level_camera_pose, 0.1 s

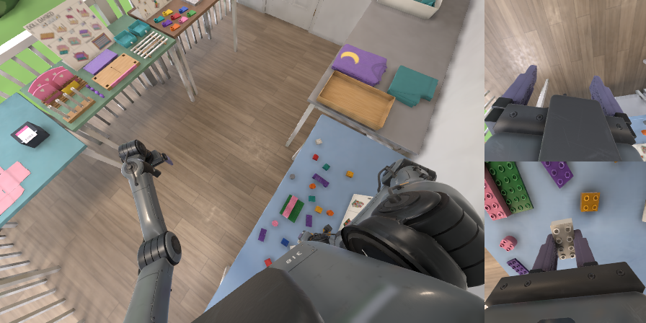R 310 891 -106, 0 100 1, 80 0 -60, 31. L -397 752 226, 0 100 0, 85 0 53, 94. Base. Camera 1731, 0 95 32, 100 0 0
R578723224500600501580500440031 L401688306500600500585500553094 B500500500

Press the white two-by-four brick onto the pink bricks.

R575723237500600500581500442000
